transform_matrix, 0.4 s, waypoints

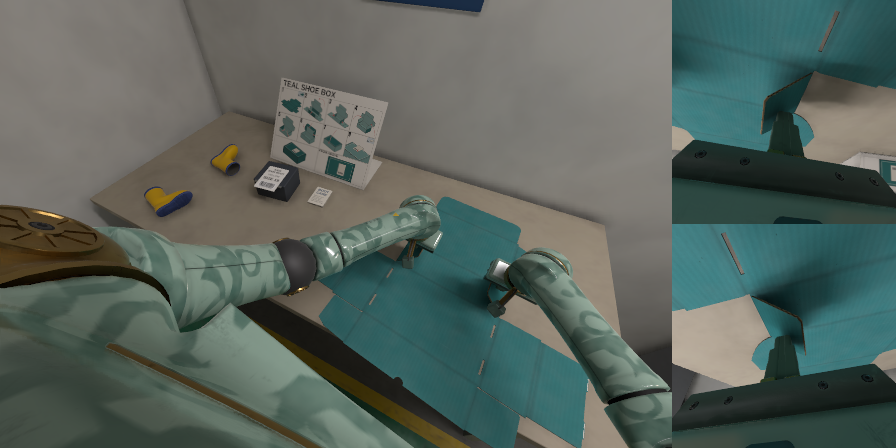R 595 -116 846, 42 -1 -91, 0 100 0, 0. L 592 117 846, 41 0 -91, 0 100 0, 0. Base. Head 35 50. Camera 102 44 1456, 53 37 -77, 57 -82 0
right matrix: -0.908 0.004 0.420 0.595 0.001 1.000 -0.006 -0.116 -0.420 -0.005 -0.908 0.846; gripper: 0.000
left matrix: -0.911 -0.003 0.412 0.592 -0.002 1.000 0.002 0.117 -0.412 0.001 -0.911 0.846; gripper: 0.000
base: 0.000 0.000 0.000
head: 0.611 0.871

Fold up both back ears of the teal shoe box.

right matrix: -0.908 0.002 0.420 0.594 0.000 1.000 -0.004 -0.098 -0.420 -0.004 -0.908 0.804
left matrix: -0.911 -0.001 0.412 0.592 -0.002 1.000 0.000 0.098 -0.412 -0.001 -0.911 0.804
